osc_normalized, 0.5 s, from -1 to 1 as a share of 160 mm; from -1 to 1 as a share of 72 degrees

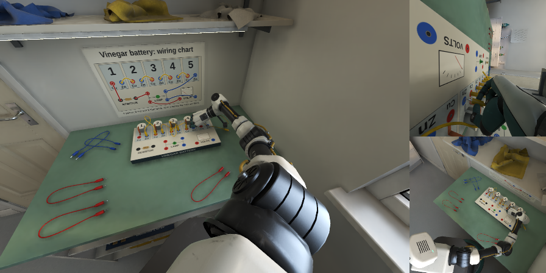R 521 -533 920, 74 -6 -67, 8 100 0, 2, tips 19 34 106, 18 57 108, 6 45 62, -10 43 56, -22 42 51. Base. Head -50 45. Camera 52 -69 1483, 44 -54 -72, -77 -64 1

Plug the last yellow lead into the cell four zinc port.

[0.039, -0.021, -0.019, 0.000, 0.000, 0.000, 1.00, 0.000, 0.000, 0.000, 0.000, 0.000, 0.000, 0.000, 0.000, 0.000, 0.000, 0.000, 0.000, 0.000, 0.000, 0.000, 0.000, 0.000, 0.000, 0.000, 0.000]
